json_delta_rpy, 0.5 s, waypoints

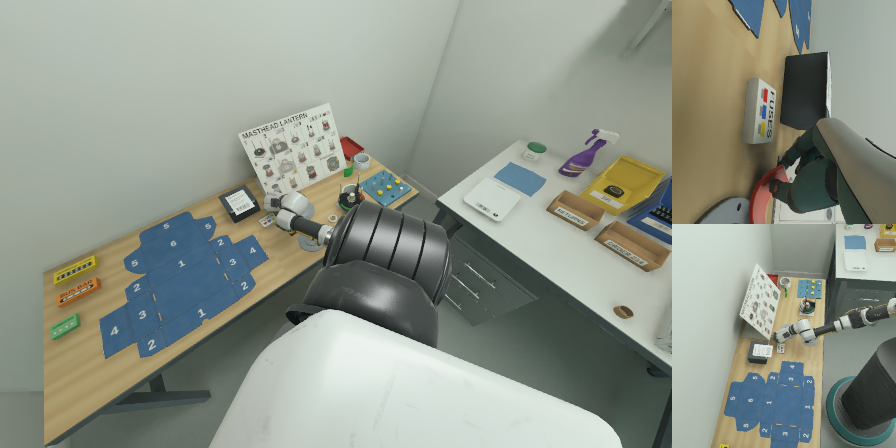R 473 -565 827, 26 -62 -74, 94 35 3, 1, tips 15 36 125, 16 60 125, 6 44 75, -10 40 66, -21 39 59. Base. Head -69 54. Camera 17 -74 1553, 22 -55 -81, -93 -37 0

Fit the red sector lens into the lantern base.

{"arm": {"position": {"x": 7.6, "y": 2.2, "z": 1.9}, "rotation": {"roll": 0.1, "pitch": 0.0, "yaw": -0.5}, "grip": 0.00, "thumb": {"thumb_x": 0.6, "thumb_y": 10.1, "thumb_z": -3.6}, "index": {"index_x": 1.4, "index_y": -10.2, "index_z": -3.4}, "middle": {"middle_x": 0.0, "middle_y": 0.0, "middle_z": -3.0}, "ring": {"ring_x": 0.0, "ring_y": 0.0, "ring_z": -3.0}, "little": {"little_x": 0.0, "little_y": 0.0, "little_z": -3.0}}, "head": {"pan": 0.1, "tilt": 0.0}}
